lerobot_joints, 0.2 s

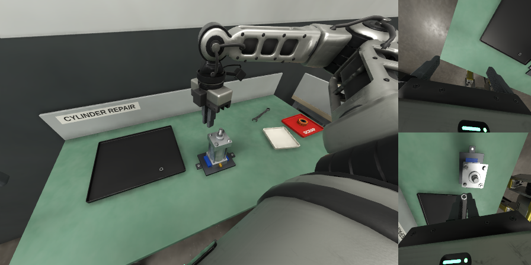R joints 110 63 -100 122 -78 91 -35, 361 -242 209, 0 1 -100, -100 -7 0, 12. L joints -32 133 36 112 123 -75 42, 395 257 253, 0 0 -100, 0 -100 0, 110. Torso joints 452. Base. Head -33 45. Camera 108 -44 478, 59 -39 -71, -54 -84 0
{"right_j1.pos": 110.2, "right_j2.pos": 63.0, "right_j3.pos": -100.5, "right_j4.pos": 122.2, "right_j5.pos": -78.1, "right_j6.pos": 91.3, "right_j7.pos": -35.5, "right_grip.pos": 11, "left_j1.pos": -31.7, "left_j2.pos": 133.0, "left_j3.pos": 36.2, "left_j4.pos": 111.6, "left_j5.pos": 122.6, "left_j6.pos": -74.6, "left_j7.pos": 41.9, "left_grip.pos": 100, "t1.pos": 452.4, "forward.pos": 0.0, "left.pos": 0.0, "turn_left.pos": 0.0, "pan.pos": -33.0, "tilt.pos": 44.9}

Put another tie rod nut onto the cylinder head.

{"right_j1.pos": 110.3, "right_j2.pos": 64.4, "right_j3.pos": -104.1, "right_j4.pos": 123.4, "right_j5.pos": -80.3, "right_j6.pos": 88.8, "right_j7.pos": -35.1, "right_grip.pos": 0, "left_j1.pos": -31.6, "left_j2.pos": 133.0, "left_j3.pos": 36.3, "left_j4.pos": 111.5, "left_j5.pos": 122.7, "left_j6.pos": -74.7, "left_j7.pos": 41.9, "left_grip.pos": 100, "t1.pos": 451.3, "forward.pos": 0.0, "left.pos": 0.0, "turn_left.pos": 0.0, "pan.pos": -32.9, "tilt.pos": 44.9}
